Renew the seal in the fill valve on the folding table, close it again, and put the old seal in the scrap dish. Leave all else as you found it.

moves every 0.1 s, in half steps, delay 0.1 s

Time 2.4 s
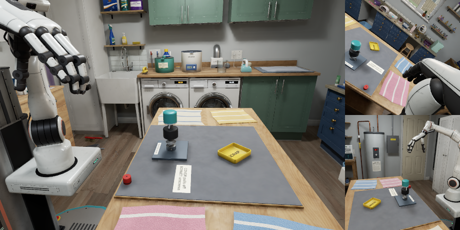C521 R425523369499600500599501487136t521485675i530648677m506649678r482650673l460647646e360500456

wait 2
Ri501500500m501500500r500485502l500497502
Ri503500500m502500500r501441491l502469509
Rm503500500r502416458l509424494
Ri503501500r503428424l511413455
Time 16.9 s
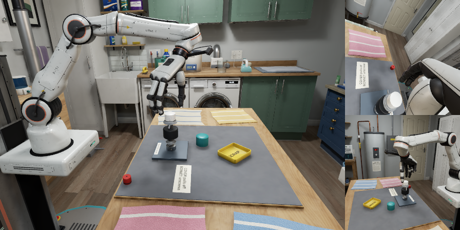C521 R494562442500600500427500432096t521508677i534625678m509625678r486557594l470556584e413491455

R493518497t500512500i500490500m500488500
R491528498t500511500i500489500m500488500
R493532497t500511500i500489500m500488500
R495526497t500509500i500488500m500488500
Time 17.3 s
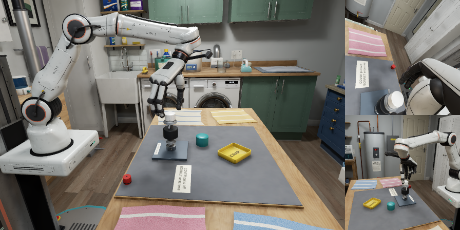C521 R493567441500600500427500432074t521518677i534615678m509614678r486557594l470556584e412491455

R496516499t500509500i500487500m500488500
Rt500509500i500486500m500488500
R498500498t500510500i500486500m500488500
Rt500510500i500486500m500488500
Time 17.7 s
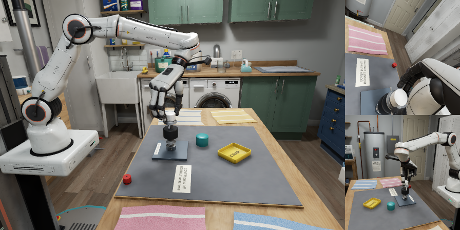C521 R492571441500600500427500432048t522529677i534599679m509599678r486557594l470556584e412491455

Rt500511500i499493500m500488500
Rt500505499i499496499m500498499
R498500500500498498500t501517495i498491496m500494496r500500497l500500497
R498500500500488498500t503528491i498485494m499489493r500500496l501500496
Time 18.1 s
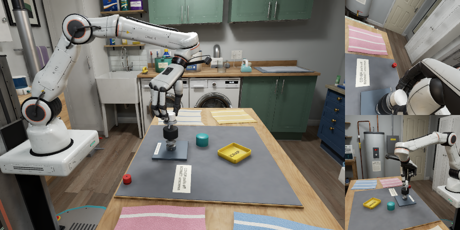C521 R492571441500600500427500432035t521534678i534591679m509590680r486557594l470556584e412491455

R498498498500474500500t503531491i497484495m499487494r500500496l501501496
R498496498500452500500t503532491i497482495m499485494r500500496l501501496
R498496498500430500500i497482495r500500496l501501496
R497496496500414498500r500500496
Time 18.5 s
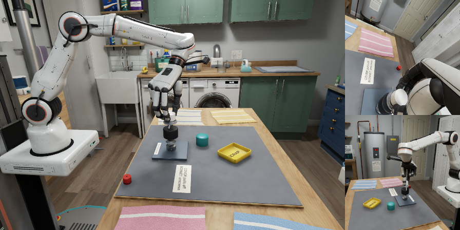C521 R493571441500600500443500418033t522536676i534591678m508590677r486557589l470556580e407488456

R497496496502408498500r499501496l500501497
R498496498502406498500r499501496l500501497
R498496498500404498500
R498496498501402496500r500501497l500501497
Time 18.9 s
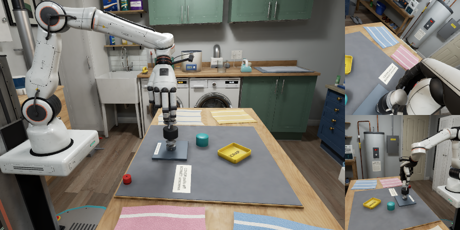C521 R493571441499600500508500400033t522535677i534591679m508590677r486558584l470558575e388479454

R498496498501406496500
R496496499501414496500
R496496499502424498500t502532491i497482494r500502498l500501499
R496496499502434498500
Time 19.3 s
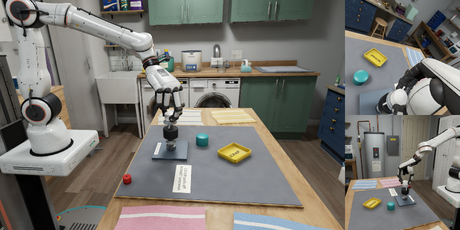C521 R493571441499600500571500430033t522536677i534591679m508590677r486559581l469559573e369476450

R496496499502444498500
R496496499502450498500
R498496498502456498500
R497494496502460498500
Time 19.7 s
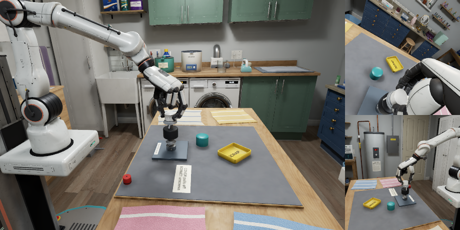C521 R493571441499600499595500469033t522536677i535591679m508590678r486560580l469560572e362475450

R497494496502462500500t501531491i497481494r499501499
R497494496502462500500
R497494496502460500500
R497494496502458500500
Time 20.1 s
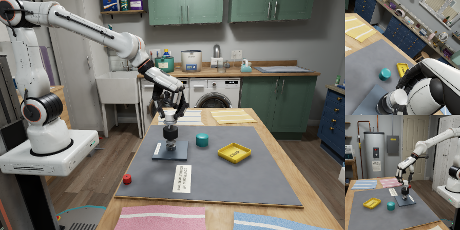C521 R493571441500600499600500499033t522536677i535591679m508590678r486561579l469560572e363475449

R497494496502456500500
R497494496502454500500
R497494496502448500500
R498494498502442500500
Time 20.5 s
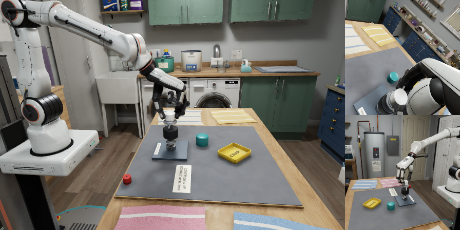C521 R493571441500600499595501532033t522537677i535591679m508590678r485561579l469560572e368476448

R497494496502436500500
R499494496502430500500
R499494496502418500500
R497494496502410502500
